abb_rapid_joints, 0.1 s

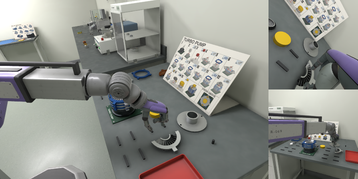R joints 38 85 164 7 -47 -33, 658 -446 82, -6 -22 -97, 98 -21 -1, 21, tips 15 18 122, 16 72 123, 6 36 87, -9 31 78, -19 32 71. Torso joints 689. Base. Camera 401 -760 516, 41 73 -54, 83 -54 -11
MoveAbsJ [37.6,85.0,163.9,6.7,-47.2,-32.9], vmax, fine, tool0;
g_MoveTo 20.6;
Set_thumb [15.3,18.3,122.2];
Set_index [15.7,71.6,123.1];
Set_middle [6.2,36.3,87.0];
Set_ring [-9.0,31.3,78.4];
Set_little [-18.6,32.4,70.5];
Set_torso [688.7];
Set_base [0.0,0.0,0.0];

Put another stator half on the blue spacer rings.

MoveAbsJ [39.8,83.2,196.0,6.0,-43.6,-37.2], vmax, fine, tool0;
g_MoveTo 13.3;
Set_thumb [15.3,25.4,122.2];
Set_index [15.7,69.6,123.1];
Set_middle [6.1,36.5,87.3];
Set_ring [-9.1,31.2,77.9];
Set_little [-17.6,32.0,71.1];
Set_base [0.1,-0.1,0.0];
